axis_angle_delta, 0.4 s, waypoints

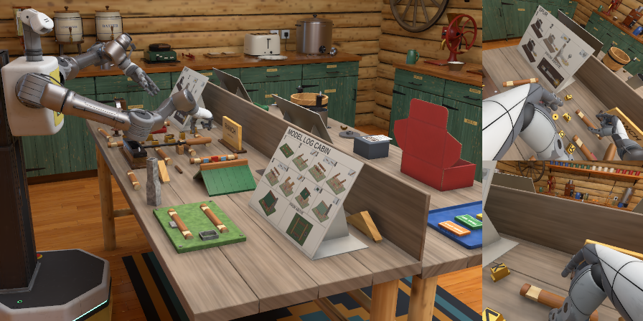R 732 190 66, -6 43 -90, 97 22 5, 41, tips 12 10 134, 17 88 136, 7 47 81, -11 44 71. L 509 248 260, 57 -54 -62, -33 -84 43, 104, tips 9 10 133, 25 -112 135, 6 -113 135, -11 -113 131. Base. Camera 495 -2235 729, 16 93 -32, 99 -17 0

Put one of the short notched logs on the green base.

right position: 0.0 0.0 -1.3; rotation: 0.90 0.04 0.44 0.1; gripper: 2.2; thumb: 0.2 1.5 0.0; index: -0.1 -1.2 0.0; middle: 0.0 0.0 0.1; ring: 0.1 0.0 0.0
left position: -0.6 0.4 0.0; rotation: 0.33 0.70 -0.63 0.2
base: 0.0 0.0 0.0
